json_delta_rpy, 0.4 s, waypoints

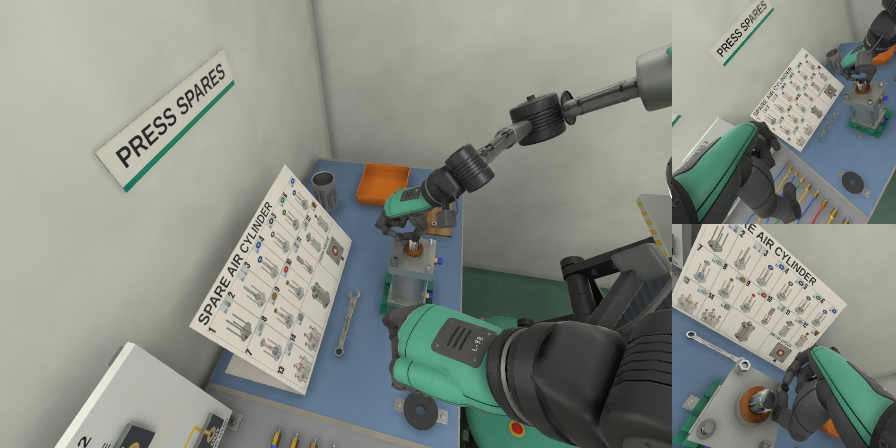R 510 3 182, -1 1 -100, 100 -10 -1, 3, tips 18 33 106, 18 60 107, 6 44 65, -9 41 57, -22 40 52. L 439 323 362, 1 0 -100, -91 42 -1, 32, tips 16 -15 108, 16 -79 108, 6 -43 74, -10 -40 66, -21 -39 59. Base. Camera 475 452 729, 25 -63 -74, -96 -26 -10

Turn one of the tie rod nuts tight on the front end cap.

{"right": {"position": {"x": 1.6, "y": 0.6, "z": 0.1}, "rotation": {"roll": 0.0, "pitch": -0.1, "yaw": 31.8}, "grip": 0.07, "thumb": {"thumb_x": -0.1, "thumb_y": -2.0, "thumb_z": 0.0}, "index": {"index_x": 0.0, "index_y": 3.0, "index_z": 0.1}, "middle": {"middle_x": 0.0, "middle_y": -0.5, "middle_z": 3.6}, "ring": {"ring_x": 0.0, "ring_y": -0.5, "ring_z": 3.0}, "little": {"little_x": 0.9, "little_y": -0.4, "little_z": 2.0}}, "left": {"position": {"x": 0.1, "y": -0.6, "z": 0.1}, "thumb": {"thumb_x": 0.0, "thumb_y": 0.1, "thumb_z": 0.1}, "index": {"index_x": -0.2, "index_y": -0.1, "index_z": 0.0}, "middle": {"middle_x": 0.0, "middle_y": 0.0, "middle_z": 0.1}, "ring": {"ring_x": 0.0, "ring_y": 0.1, "ring_z": 0.0}, "little": {"little_x": 0.2, "little_y": 0.0, "little_z": 0.0}}, "base": {"forward": 0.1, "left": -0.1, "turn_left": 0.0}}
